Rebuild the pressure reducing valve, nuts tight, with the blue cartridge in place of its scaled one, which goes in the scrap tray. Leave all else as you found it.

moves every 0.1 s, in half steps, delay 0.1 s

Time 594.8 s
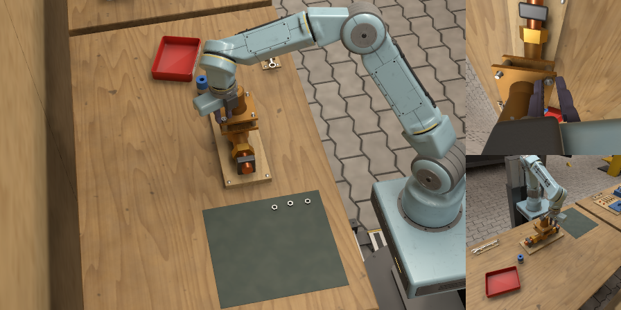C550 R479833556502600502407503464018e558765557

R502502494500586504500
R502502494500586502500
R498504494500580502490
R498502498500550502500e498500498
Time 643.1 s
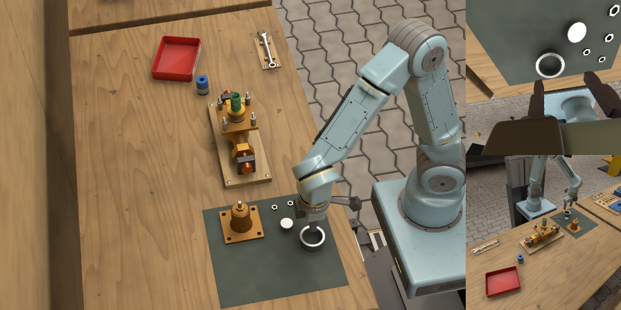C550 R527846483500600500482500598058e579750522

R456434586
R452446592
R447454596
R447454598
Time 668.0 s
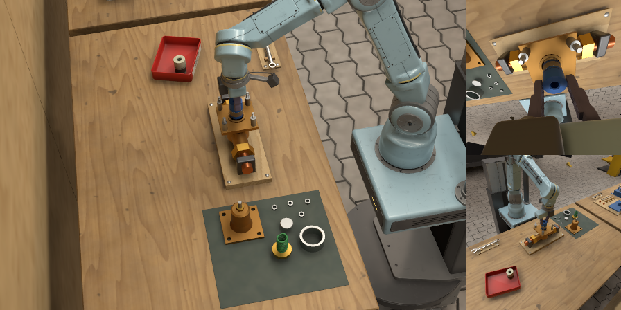C550 R486831562500600500482500598032e561754581

R500526500
R500532500
R500534500
R500532500
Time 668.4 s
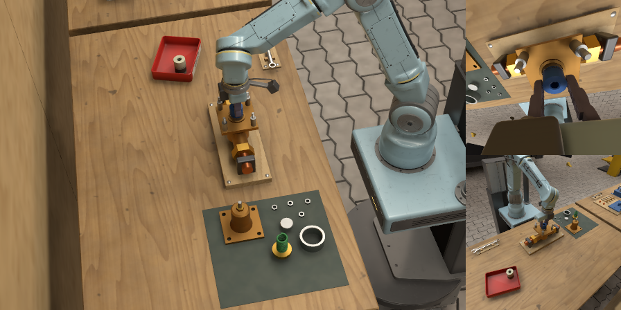C550 R486837562499600500482500598032e558755582

R500534500500500498500
R502530500
R502524500
R500518500
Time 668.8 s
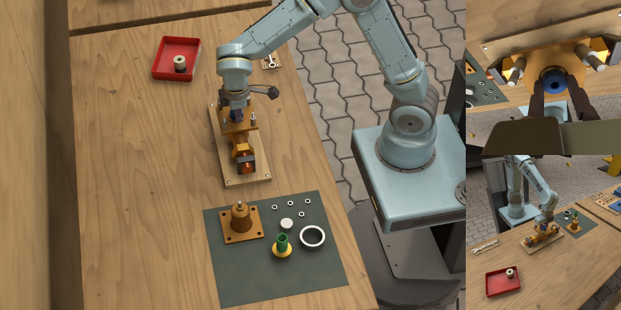C550 R486841562499600500482499598033e557755582

hold
hold
R500510500
R500502500498500498513
hold
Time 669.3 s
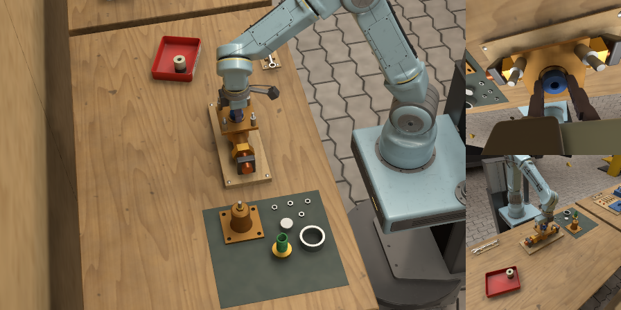C550 R486841562500600501482499598034e557756582

hold
hold
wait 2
R500498498
R502494496
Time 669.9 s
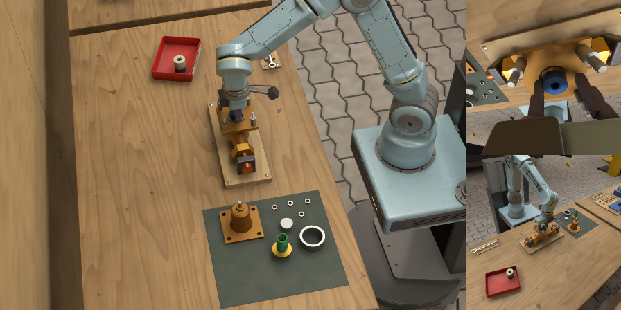C550 R486842562500600500482500598046e557756582

R502476490
R504458482500500500512
R512454454
R520460424
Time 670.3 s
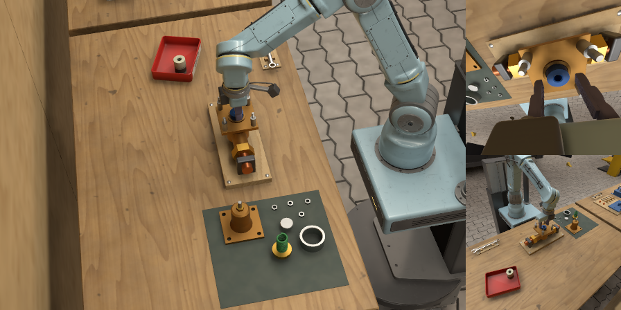C550 R487835558500600500482500598053e560754579

R527478400
R529498390e494502470
R531512384e486506470
R531518386500500500500
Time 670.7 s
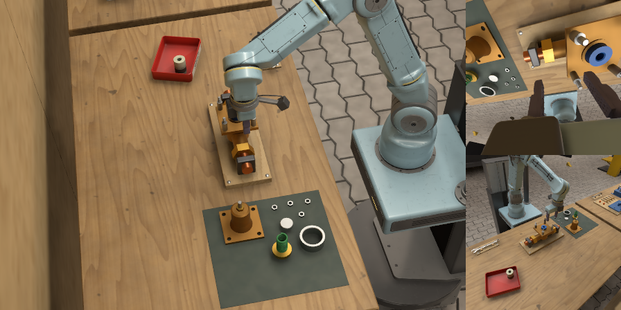C550 R493832536500600500482500598058e560754572

R531520386
R529518388
R531518388
R531518388
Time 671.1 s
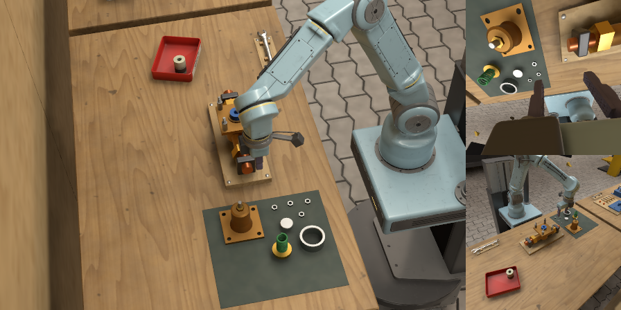C550 R500836511500600500482500598058e554757562

R531520386
R529520386
R529522388e470532438
R529524394e472536436
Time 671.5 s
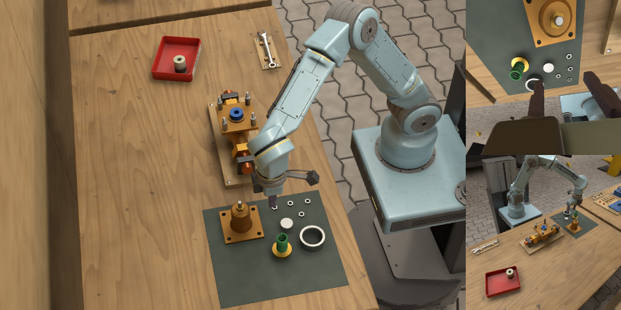C550 R506839489501600500482500598058e550761552

R522528420e480532446
R514530446e486524460
R506524474e490514480
R502516492
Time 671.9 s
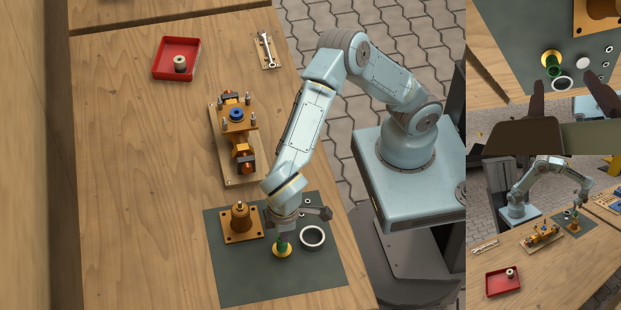C550 R511846470501600500482500598058e545768539

R500508502
R498506502
hold
hold
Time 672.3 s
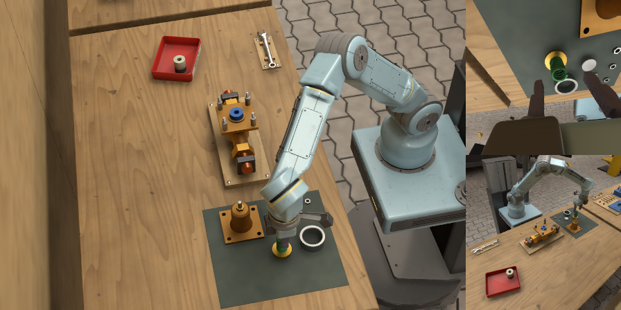C550 R511848470500600500482500598058e544769539

hold
R502520502
R502542502
R500556502
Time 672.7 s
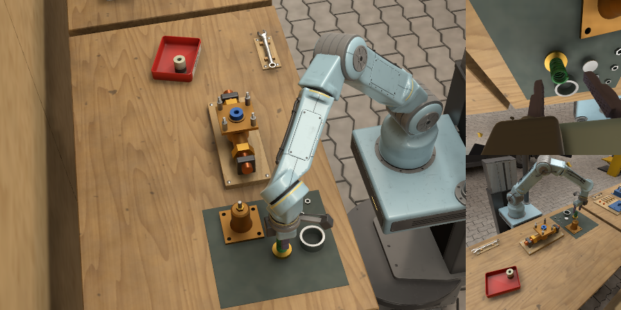C550 R511853470501600500482500598058e543770538

R500560500
R500552500
R500540500
R500526504
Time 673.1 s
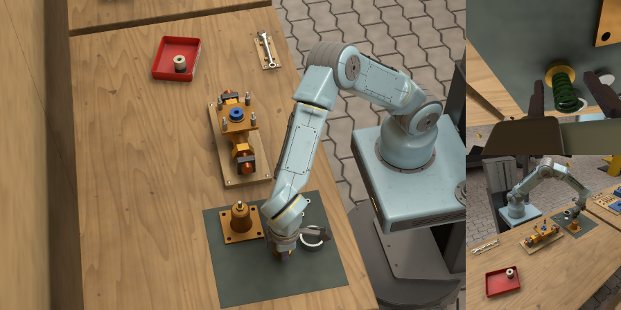C550 R511864471501600500482500598058e540774536

R500516506
hold
hold
R498500500502500502460
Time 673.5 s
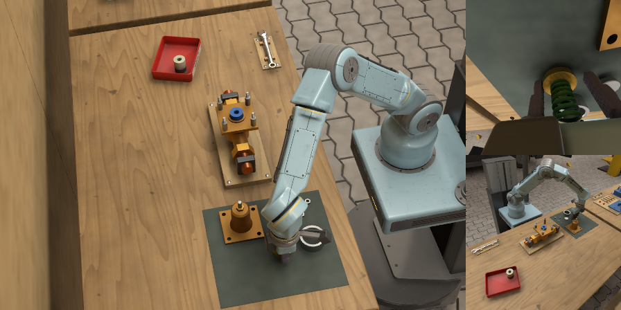C550 R511866471501600500482500598058e540774536

R498500500502500502460
R500500500500500500460
R500500500500500500460
R500500500500500500490
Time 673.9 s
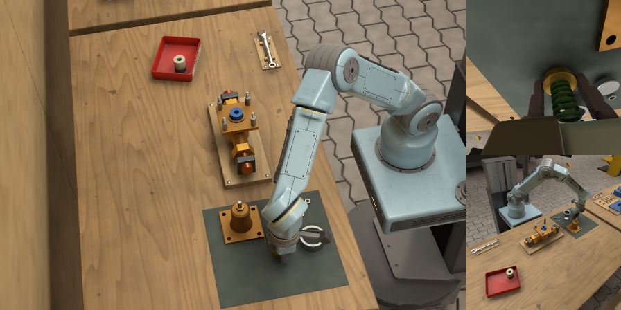C550 R511866471500600500482500598045e540774536

R500500500500500500490
R500500500500500500490
hold
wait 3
R498478510
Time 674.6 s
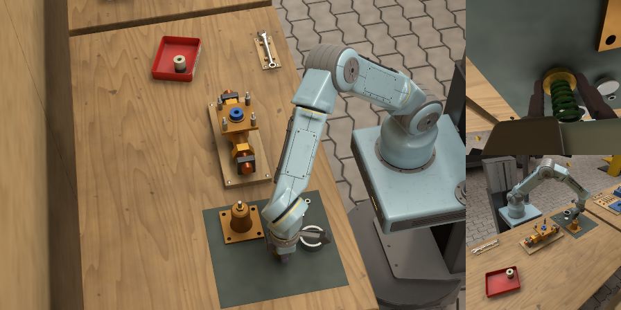C550 R511866471500600501482499598045e540774536

R494456526
R484440560e516464556
R476436586
R471440606
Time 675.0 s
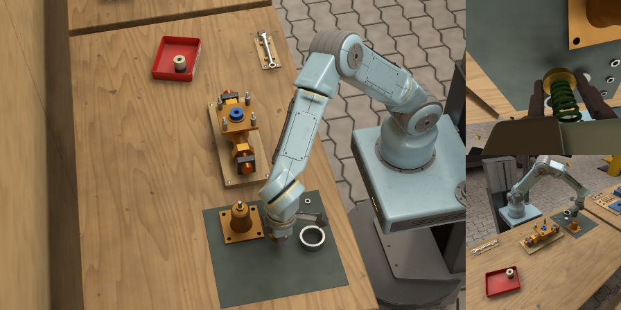C550 R508856480500600500482500598045e542769542

R471448610
R469452612500500498500
R469452614
R469456612
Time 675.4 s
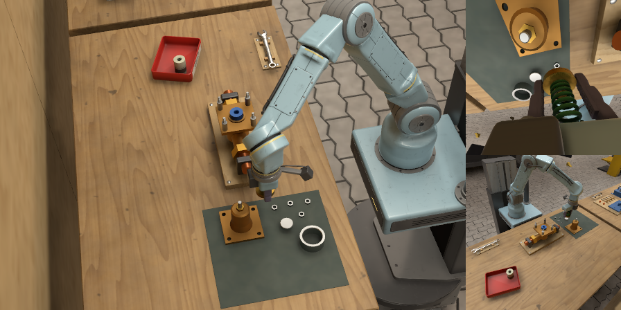C550 R501844508500600500482500598045e551759562

R467456614
R469454614e532482552
R469454612
R469456612
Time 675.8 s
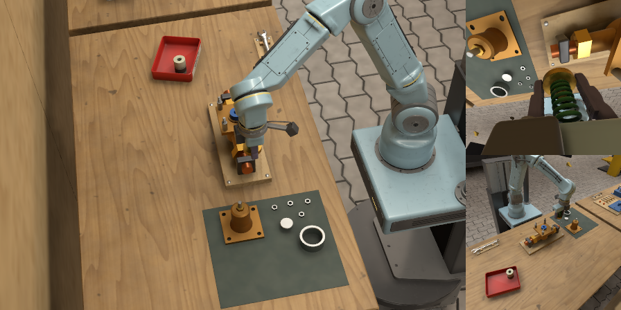C550 R494834533500600500482500598045e558754573

R469460610500500500500
R471472608
R473488596
R482510564
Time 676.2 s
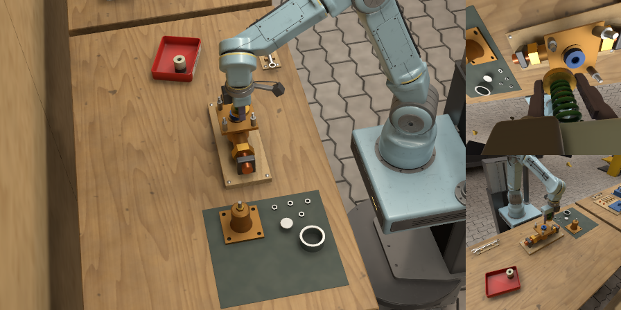C550 R488828554500600500482500598045e561753578

R492524530
R498524510
R500516502
R500510500
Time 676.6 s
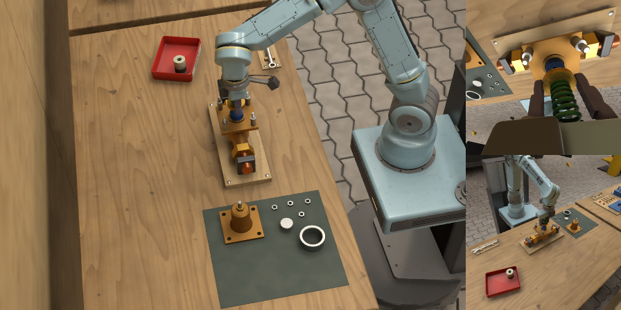C550 R486832560500600500482500598045e560754581

hold
R500500500
R500500498
hold
hold
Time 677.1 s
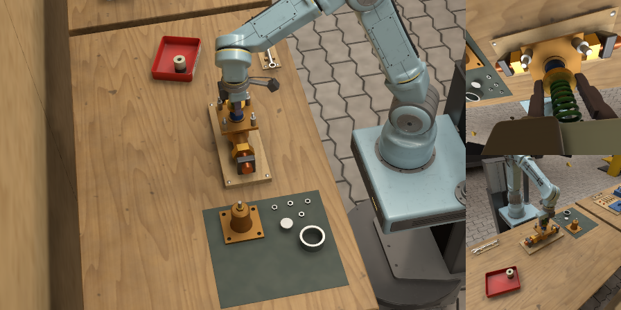C550 R486834560500600500482500598045e559754582

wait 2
R500504500
R500508500
R498512500
R500514500
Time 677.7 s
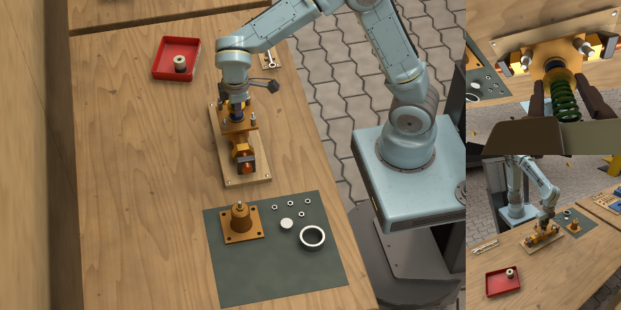C550 R486835560500600500482500598045e558755582

R500516500
R500516500
R500516500
R500516500
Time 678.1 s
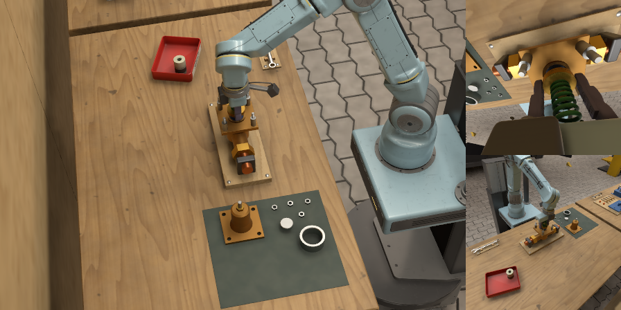C550 R486838560500600500482500598045e557755582

hold
hold
R500508500
R500502500498500500513
hold
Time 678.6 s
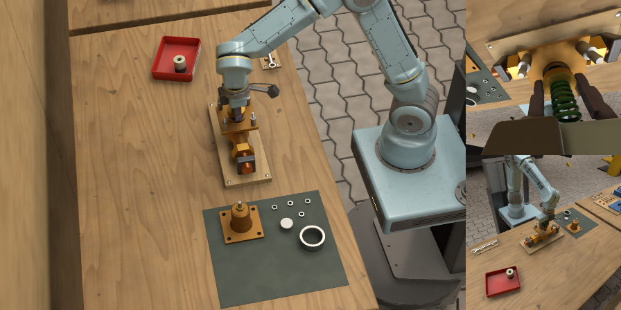C550 R486838560500600501482499598048e558755582

R500500500
hold
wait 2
R502498498
R502494496
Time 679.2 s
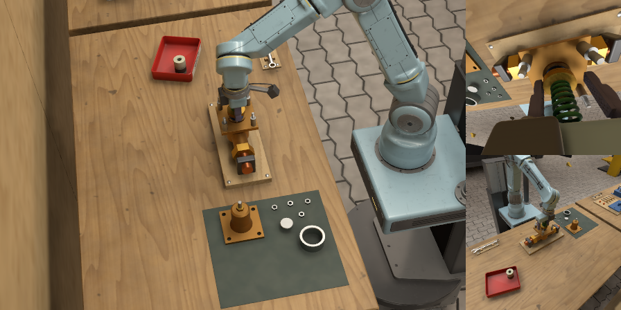C550 R486838560500600500482500598058e558755582

R500474496
R500448496
R504416490
R510398480500500500512
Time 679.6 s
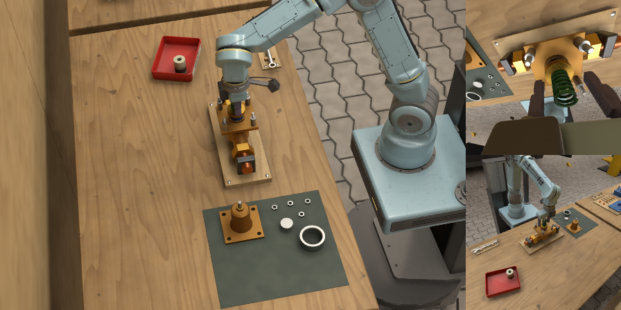C550 R486827559500600500482500598058e562753580

R524408454
R538432426
R549468404e524490476
R553500394
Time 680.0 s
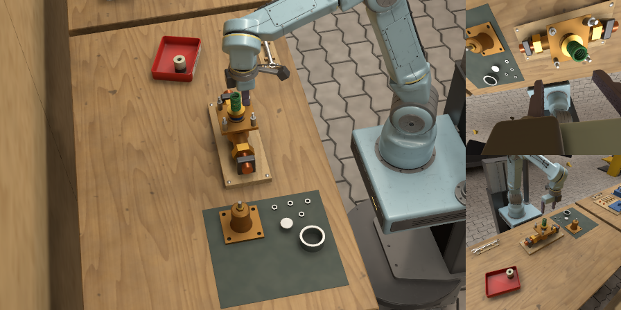C550 R494812544499600500482500598070e569750575

R555520392
R557528390
R557530394
R555530394
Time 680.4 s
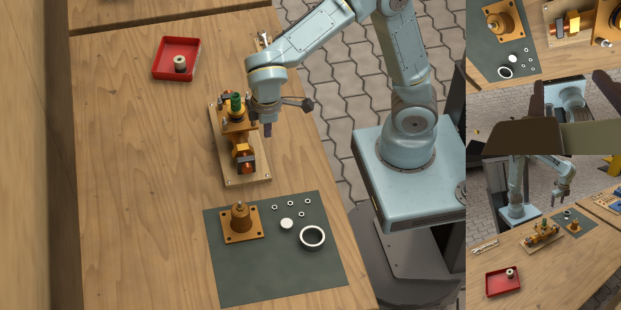C550 R507818520500600500482500598070e570750569

R555530392
R555532392
R555534394
R555542396e462520456
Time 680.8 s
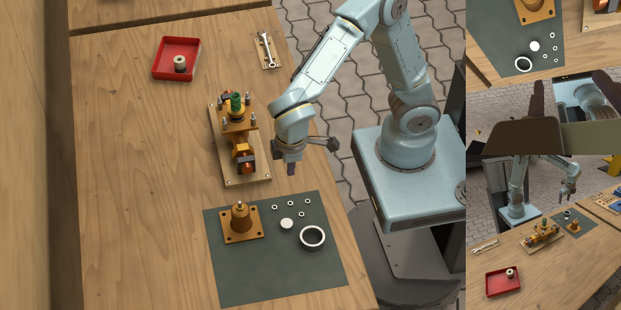C550 R519825497500600500482500598070e565752560

R549560404500500500500
R540578418
R530596440
R520606462
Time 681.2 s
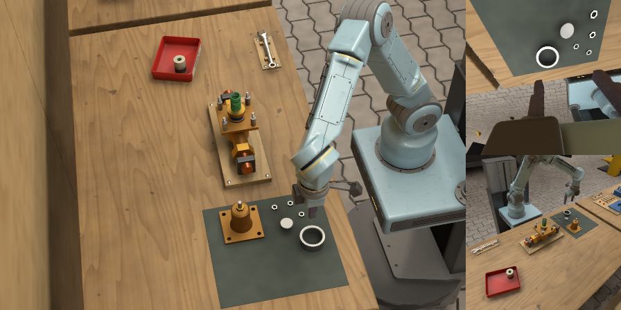C550 R528841479500600500482500598070e556759549

R510596482
R504574494
R500546500
R500524500
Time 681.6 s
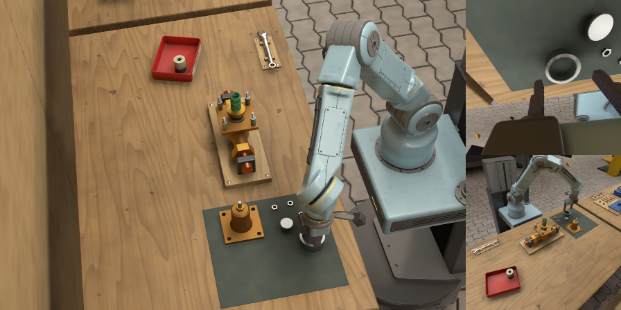C550 R530857476500600500482500598070e551763543

R500510502
hold
R498502500
hold
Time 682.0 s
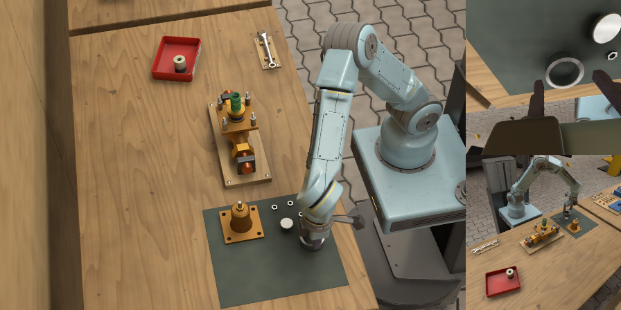C550 R530860476500600500482500598070e550764542

hold
hold
R502512502e490506500
R502524504
R500522504
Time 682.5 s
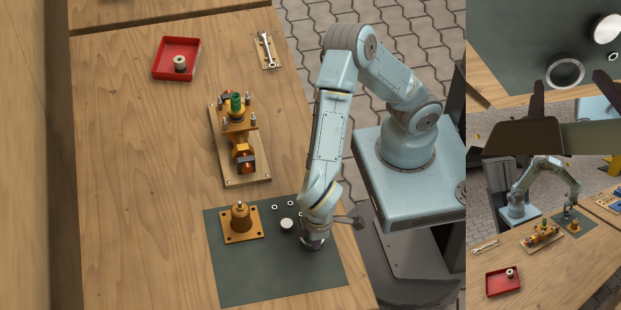C550 R530862476500600500482500598070e548765542

R500512504
hold
hold
R500500500500500500460
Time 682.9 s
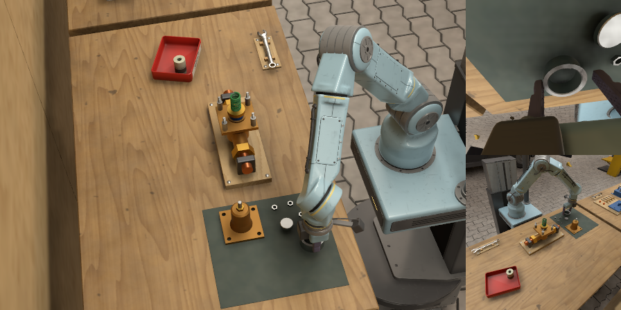C550 R530864477500600500482500598070e547766542

R500500500500500500460
R500500500500500500460
R500500500500500500460
R500500500500500500490
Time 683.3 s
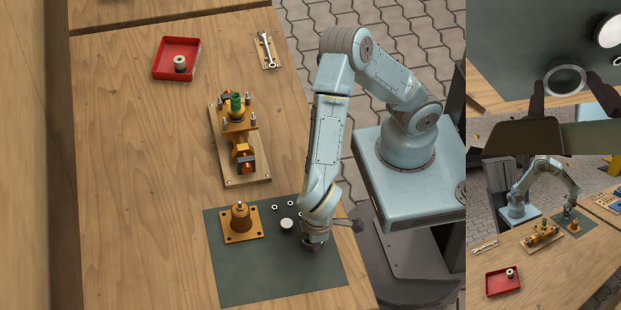C550 R530864477500600500482500598059e547766542

R500500500500500500490
R500500500500500500490
hold
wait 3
R500476500
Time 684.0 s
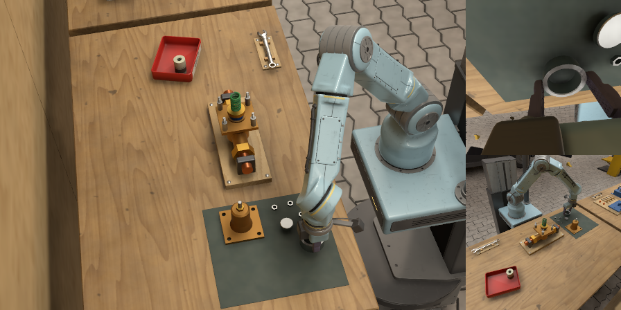C550 R530864477500600500482500598059e547766542

R498446504
R490416520
R480402538
R466408566
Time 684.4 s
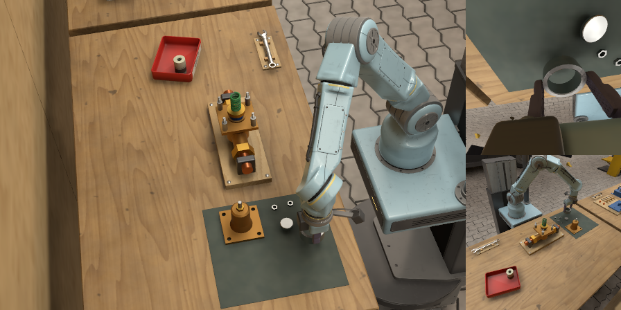C550 R528851480500600500482500598059e554759549

R456426586
R447442598
R445444602
R447446602e530484550
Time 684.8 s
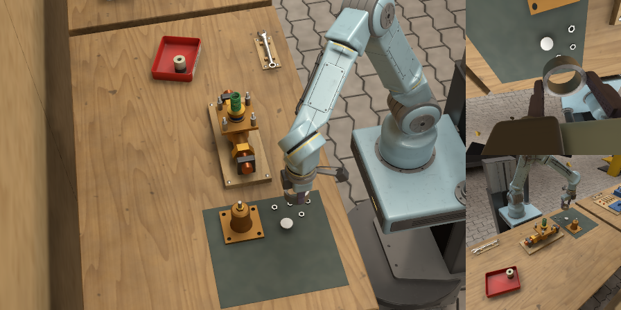C550 R518835499500600500482500598059e563753562

R447448602
R447448602
R447446600
R445448600
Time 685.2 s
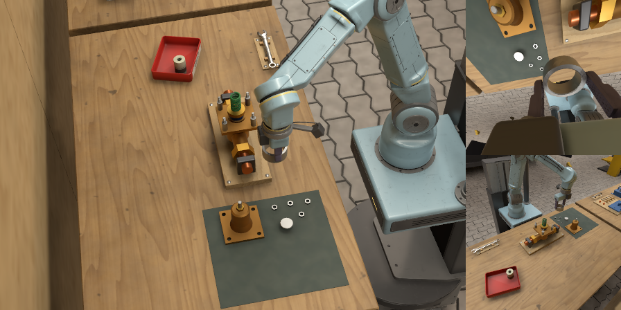C550 R506823521500600500482500598059e569750571

R445446602
R445446602
R449452600
R452476592
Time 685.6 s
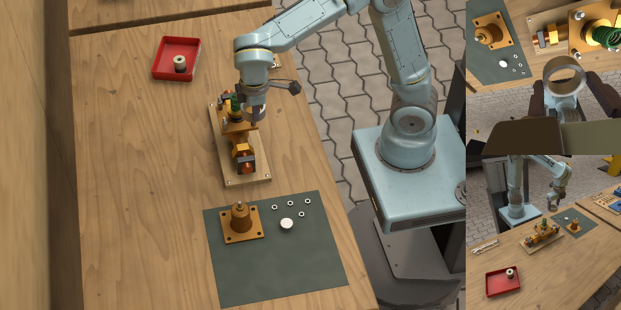C550 R494811544500600500482500598059e568750576

R460504574
R474546548
R488580526500500500500e476510522
R496576508
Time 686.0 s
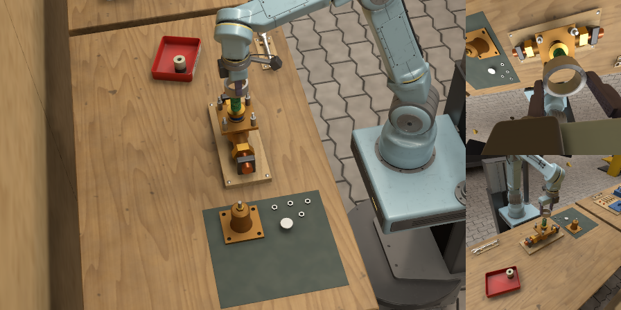C550 R487817558500600500482500598059e563753581

R500554502
R502532498
R500518500
R500508500
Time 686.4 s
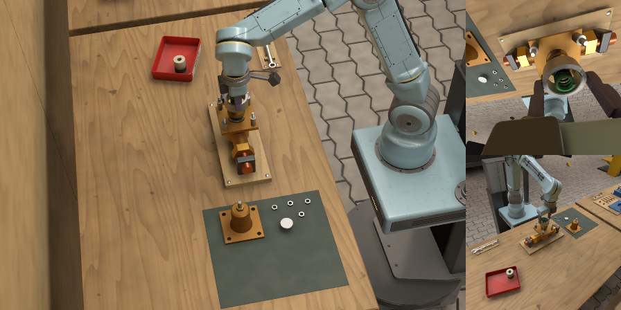C550 R486828558500600500482500598059e561754582

R500502500
R500500500
R500500500
hold
hold
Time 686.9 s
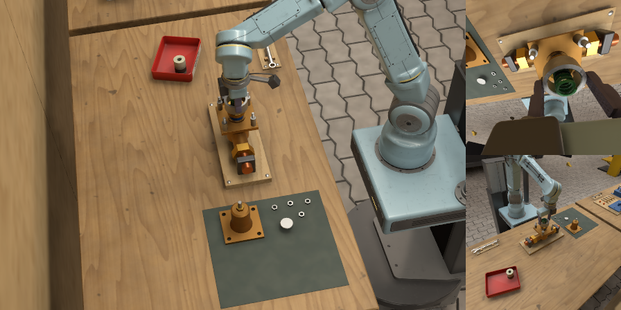C550 R486829558500600500482500598059e561754582

hold
R500504500
R498512500
R498518500
R500520500
R502526500
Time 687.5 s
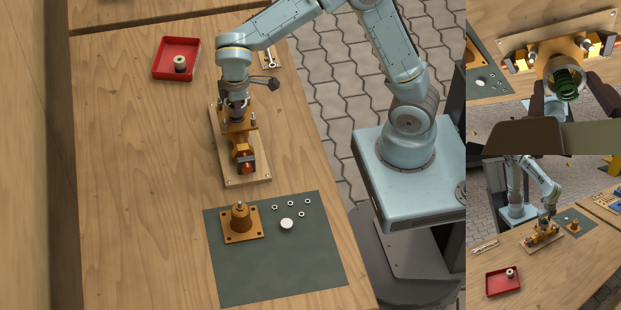C550 R486832558500600500482500598059e559754582

R500530500
R500526500
R500518500
R500508500
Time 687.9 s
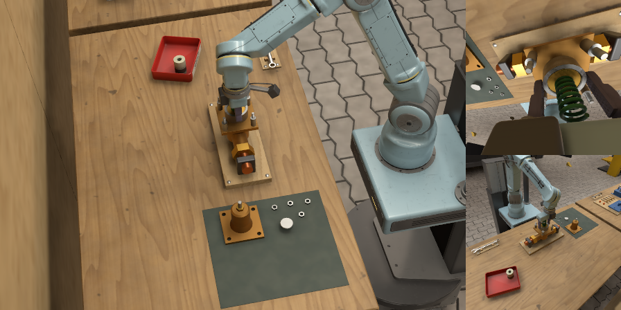C550 R486838558500600500482500598059e557755583

hold
hold
hold
R500500500500500500511
hold
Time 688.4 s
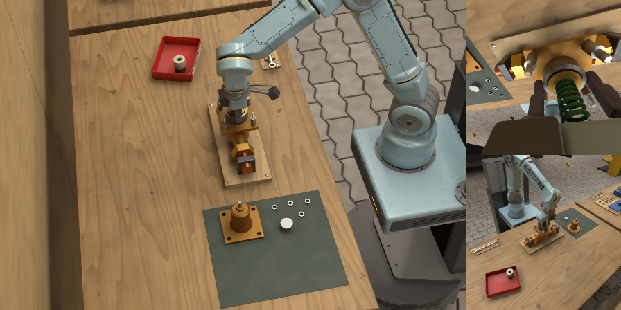C550 R486838558500600500482500598059e557755583

hold
hold
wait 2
R502500498
R502494494
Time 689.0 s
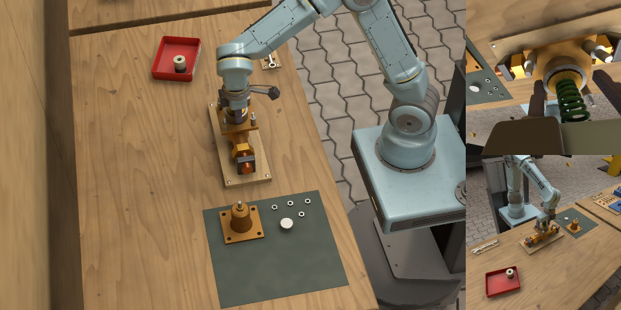C550 R486838558500600500482500598070e557755583

R500476494
R500452498
R502422494
R508402482500500500474
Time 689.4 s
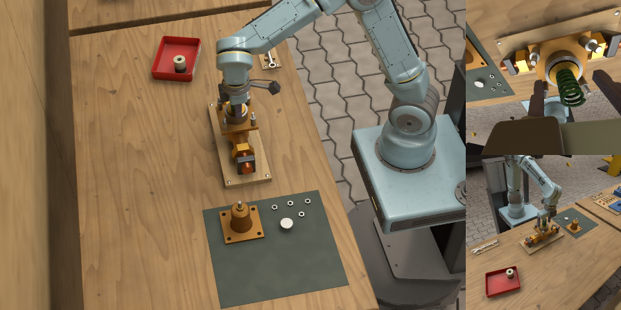C550 R486828557500600500482500598070e561754581

R518410456
R526434432
R536474410
R543506398
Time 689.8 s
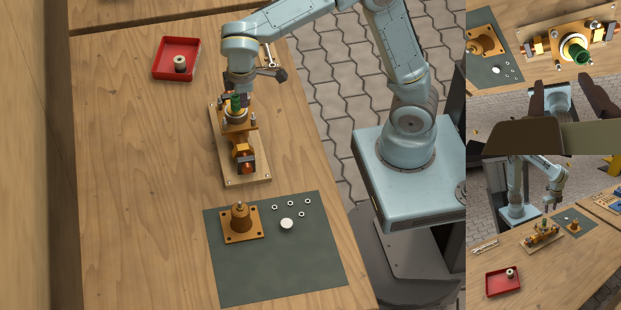C550 R492814543499600500482500598044e567751575

R545528394
R543538394e486506478
R543540394
R543542396
